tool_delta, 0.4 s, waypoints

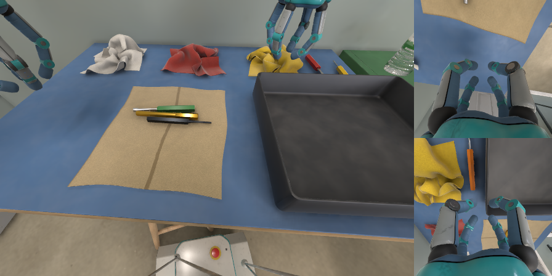R 165 145 353, 0 100 -1, -75 -1 -66, 33, tips 0 -23 123, 23 0 123, 0 23 123, -23 0 123. L -273 129 218, 0 100 0, 81 0 -58, 29, tips 0 21 123, 21 0 123, 0 -21 123, -21 0 123. Base. Head -9 52. Camera 252, 0 79 62, 100 0 0

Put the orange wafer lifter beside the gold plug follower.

R519448514500500500500t500500500i500500500m500500500r500500500 L500500500500500500499t500500500i500500500m500500500r500500500 B500500500
